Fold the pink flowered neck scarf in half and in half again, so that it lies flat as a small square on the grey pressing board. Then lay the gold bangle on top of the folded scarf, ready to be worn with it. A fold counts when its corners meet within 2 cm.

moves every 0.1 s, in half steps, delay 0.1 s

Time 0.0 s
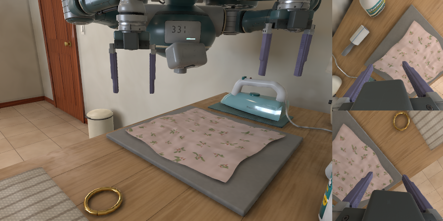C519 R480538387500600501400500497080e437486421 L571525387500600500400500496080e598487430

hold
R500496500 L500496500
R500486500e500486500 L500486500e500486500
R500472500e500470500 L500472500e500472500
R500458500e500458500 L500458500e500458500
R500500500e500496500 L500500500e502496502
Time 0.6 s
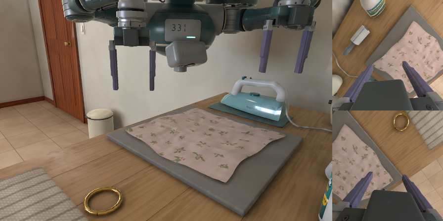C519 R480534387500600501400500497080e437481421 L572521387500600500400500496080e598482430

Re500516500 Le500516500
hold
hold
hold
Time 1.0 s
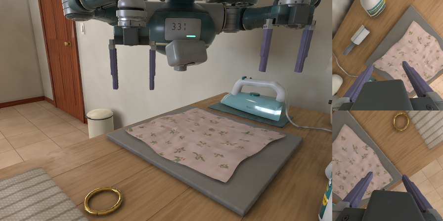C519 R480535387500600501400500497080e437483421 L572522387500600500400500496080e598484430

hold
hold
R500502500e500498500 L500502500e502498500
Re498494500 Le502494502
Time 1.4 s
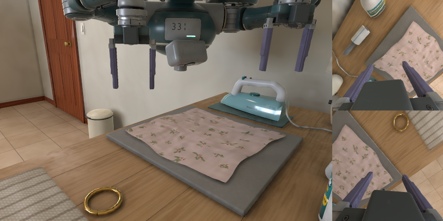C519 R480535387500600501400500497080e437483421 L571522387500600500400500496080e598484430

Re498490500 Le505490503
Re498488500 Le505488503
Re498484500 Le506484503
R500502500e498482500 Le507482505
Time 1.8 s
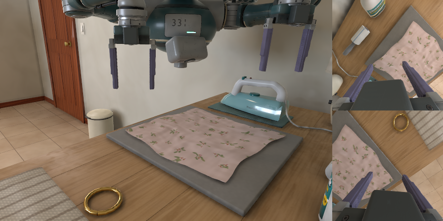C519 R480535387500600501400500497080e437482421 L571522387500600500400500496080e599483431

Re498482500 L500502500e505482505
Re498478500 Le505480505
Re498474500 Le505476505
Re500478502 Le505478505
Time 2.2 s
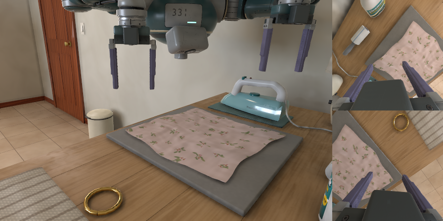C519 R480535387500600501400500497080e437478421 L571522387500600500400500496080e600479431

Re500478502 Le505476505
Re502476502 Le503474506
Re502474502 Le503472506
R500500500e502474502 L500500500e503472506
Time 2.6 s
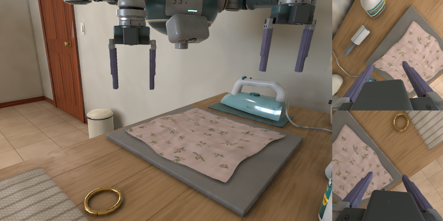C519 R480536387500600501400500497080e437472421 L571522387500600500400500496080e601473433

Re502476502 Le501472504
Re504478501 Le501478504
Re504482501 Le500480502
R500498500e502486502 L500498500e500484502
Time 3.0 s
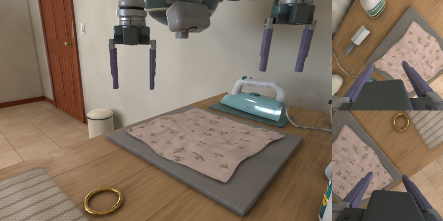C519 R480535387500600501400500497080e437468421 L572522387500600500400500496080e601469433

Re502488502 Le500488502
hold
hold
hold
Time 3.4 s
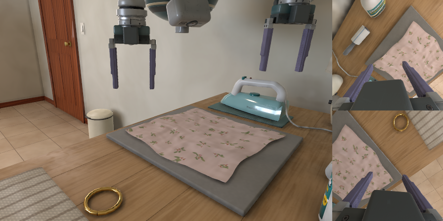C519 R480535387500600501400500497080e438466421 L572522387500600500400500496080e601466434

hold
hold
R509510525503490504480 L494518499497490496480
R519524552507478507500 L490538497493478495500
R530538583512466511500 L483562496491466493500
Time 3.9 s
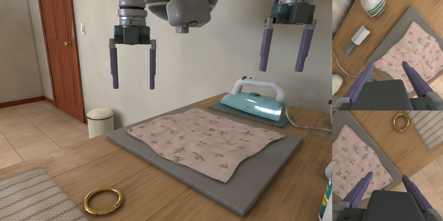C519 R481536389499600501400499493080e439467421 L571524387501600499400501492080e600468434

R534544598514458510500 L481572495489460491500
R537548608516456510500 L479578493487456492500
R537548608515458506500 L479574495485458492500
R537548608515460504500 L481572495485458494500
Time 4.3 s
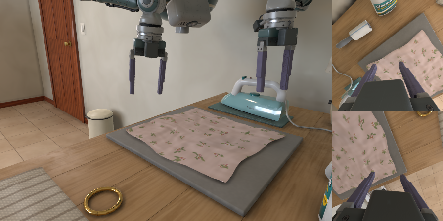C519 R487544406491599508405494469065e442471421 L568536386507600494405505469060e598473433

R537550608515460504500 L481572495485460494500
R537550608515462504500 L481570495485462496500
R537550606512462502500 L481570495485464496500
R534556598512466500500 L483574496486466498500
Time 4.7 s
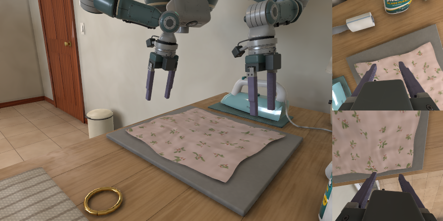C519 R495554426485598514417495444060e451479421 L564551385514598487417504444060e592481433

R530562585510472499500 L485578496488470498500
R520560554508482497500 L492570499492482499500
R507548523 L496552499
R502528502 L502528500
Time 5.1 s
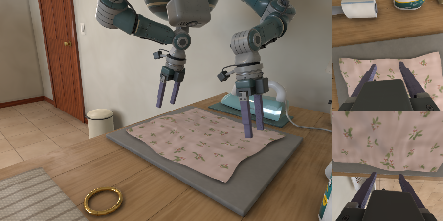C519 R501567443482597518430500429060e460488425 L561567384519597482430500429060e584489434

hold
L500500500
hold
hold
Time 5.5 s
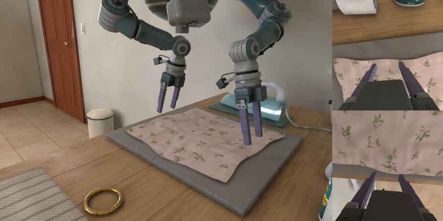C519 R501569444483597518430501428060e461489426 L561569384518597482430500429060e583489434

hold
R500502500 L500502500
R498512500 L500514500
R498526500498500502500 L500526500
R500532500 L500534500498498498500
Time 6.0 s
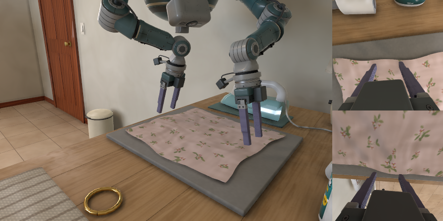C519 R501570443483597518430500429060e461490426 L561571384518597482430500429060e582490434

R502532500 L502534500
R500524498 L500526500
R498514498 L500516500
R500508500 L500508500
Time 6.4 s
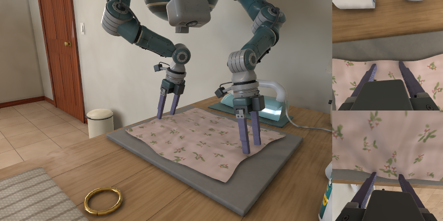C519 R501576443482597517430499429060e463492428 L561576384519596481430500428060e579492435

R500506500 L500508500
R500508500 L500508500
R500506500 L500510500
R500506500
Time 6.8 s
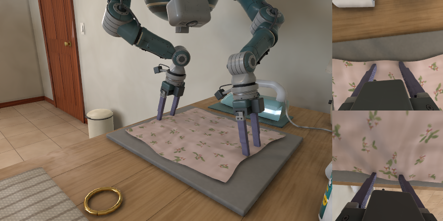C519 R501577443482597517430500428060e463492428 L561577384519596481431500428060e578492435

hold
hold
R500506500500500500492 L500510500500502500492
hold
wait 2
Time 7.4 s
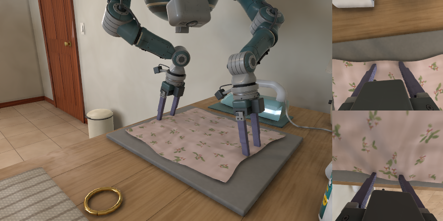C519 R501577443482597518430500429054e463492428 L561577384519596481430500429059e578492435

R498506500498500500492
L501510504500498500492
R498506500500500500492
L501510504500500502492
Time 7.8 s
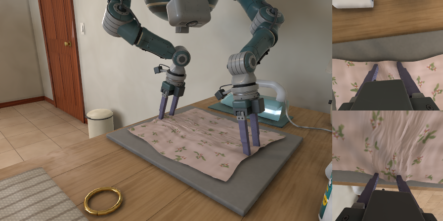C519 R501577443482597517430500428046e463492428 L561577383519596481430500429047e578492434

R496506501500502502492
L501510506500500500492
R496506503500500500492
L499510504500500500492
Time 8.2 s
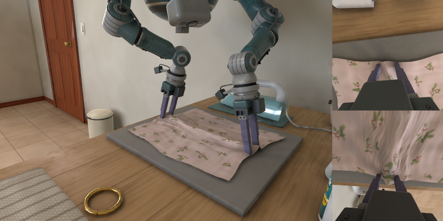C519 R501577443482597518430500429030e463492428 L561577384519596481430500429035e578492435

R496506501498500500492
R496506503 L499510504500500502492
R496506503500500502492
R496506503 L499510504500500500492
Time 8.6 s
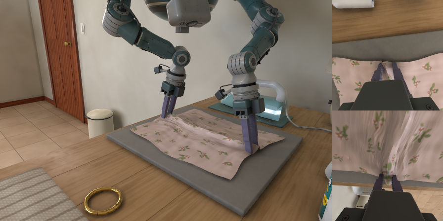C519 R501577443482597517430500429020e463492428 L561577383519596481430500429022e578492435

R496506503500500500494
R496506503500500500500 L499510504500500500493
R494506503500500500497
L499510504500500502496
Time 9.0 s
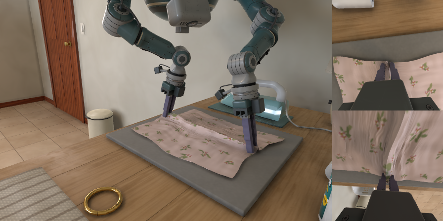C519 R501577443482597517430500429004e463492428 L561577383519596481430500429010e578492435

R497506505500500500497
L499510504500500500497
hold
hold
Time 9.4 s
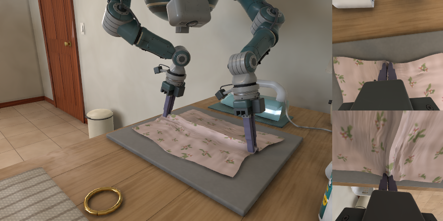C519 R501577443482597517430499428002e463492428 L561577384519596481430500429002e578492435

hold
L499510504500500502497
hold
hold
R501488510508502497500 L501490506502502500500
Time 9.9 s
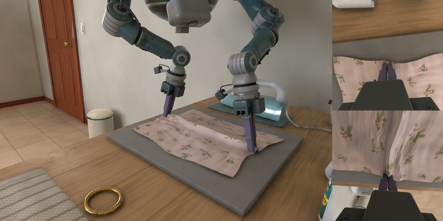C519 R501577443482597517430499428002e463492428 L561577384519596481430499428002e579492435

R506466517515504492500 L505470509
R519440520524504483500 L515442508502504500500
R531426520527504476500 L523426507500506500500
R538422525531506474500 L527418508498506500500
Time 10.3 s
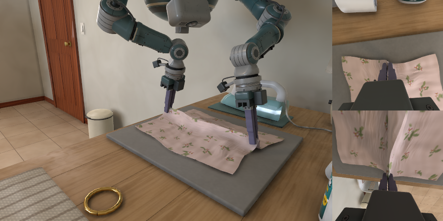C519 R504567446493595529429516431002e457489426 L563568385518597481428500431002e587489435

R543424530531508474500 L530422510498506500500
R547428534532508471500 L534426511500508500500
R551432535530508472500 L536430513500510498500
R554436539530508472500 L538434515500510498500
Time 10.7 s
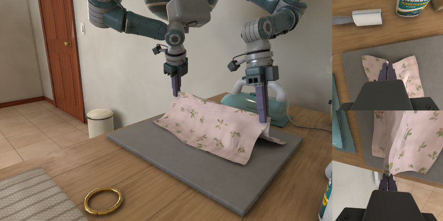C519 R513553452513587547431542441002e452486425 L569553388517596479424499435002e598482438

R558440542528510472500 L536438515498512498500
R563444546528512470500 L539440517498512500500
R565448548528512468500 L539442519498514500500
R570450551528512468500 L541448523498514500500
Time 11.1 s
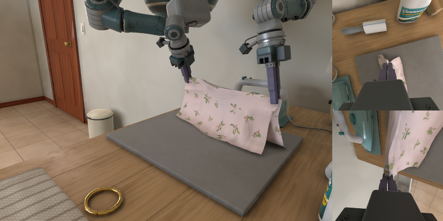C519 R524542458530575559437562453002e451488426 L575543391515596477420498440002e605477442

R574454554526512468500 L541450523498514498500
R579456558524508468500 L544454526498516498500
R583460561526504466500 L544456528498516500500
R589464562525500464500 L547460530498518500500
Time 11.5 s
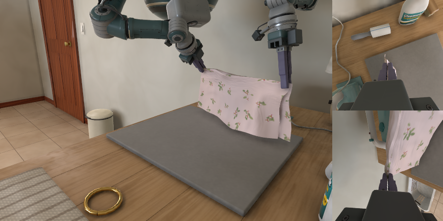C519 R539533468549556567450581469002e453494430 L583534396512596475414498449002e613470449

R583472559522502467500 L540468527498518498500
R545500536512506482500 L510498511499514496500
R498532512500510500500 L475530491499510494500
R452560486492514515500 L442558474499506494500
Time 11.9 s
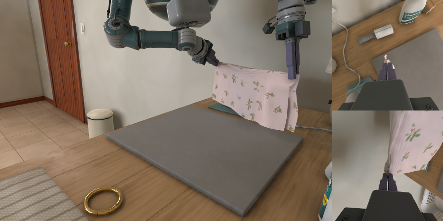C519 R551531476560539570464591480002e460502438 L587532399511596473409499458002e617466456

R430572473487516522500 L427568466499502492500
R419580467485516524500 L420574461499500492500
R417580467483512527500 L418576459499500492500
R417580467485508526500 L420576463499500492500
